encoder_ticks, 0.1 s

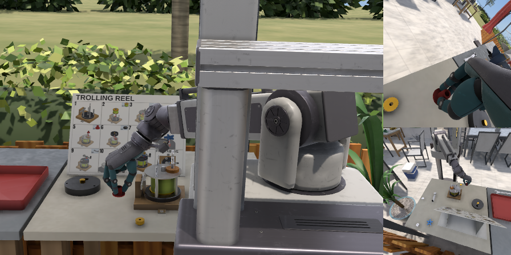R joints -40 76 38 41 -67 -93, 383 429 92, 6 8 -100, -45 89 5, 11, tips 15 34 122, 24 60 122, 6 59 123, -8 28 65, -17 31 58. Torso joints 697. Base. Camera -747 208 621, 96 2 -29, 3 -100 3
1597,2908,38,2519,1286,992,11,15,34,122,24,60,122,6,59,123,-8,28,65,-17,31,58,697,0,0,2048

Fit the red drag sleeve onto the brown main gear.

1645,2940,30,2532,1300,989,0,14,44,119,23,57,121,6,52,120,-9,29,63,-17,31,57,697,0,0,2048
